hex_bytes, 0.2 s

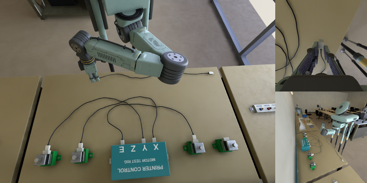R -232 638 373, -7 100 -7, -36 4 93, 16. Base. Camera 711, 1 91 41, 100 -1 0

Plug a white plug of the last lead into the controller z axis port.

78362777486F875663FFF800800800
